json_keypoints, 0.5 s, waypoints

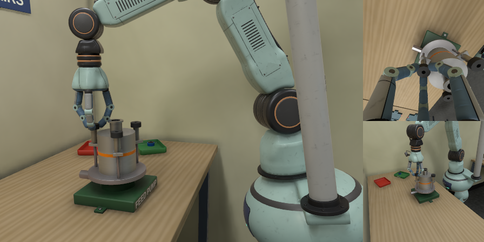R 445 150 196, 0 0 -100, -99 13 0, 22, tips 0 -18 146, 17 9 146, -17 9 146. Base. Camera 26 799 356, 25 -95 -20, -97 -26 0
{"arm": {"points": [444.5, 150.7, 315.8, 465.5, 147.4, 195.8, 423.6, 152.9, 195.8], "thumb": [0.0, -18.5, 146.3], "index": [17.4, 9.3, 146.0], "middle": [-16.8, 9.4, 146.4]}, "base": [0.0, 0.0, 0.000]}

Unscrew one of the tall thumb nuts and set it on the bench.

{"arm": {"points": [444.0, 150.8, 323.1, 473.2, 149.4, 203.1, 414.8, 151.1, 203.0], "thumb": [0.0, -27.4, 146.6], "index": [23.4, 13.1, 146.0], "middle": [-23.7, 13.4, 146.7]}, "base": [-0.2, 0.2, 0.000]}
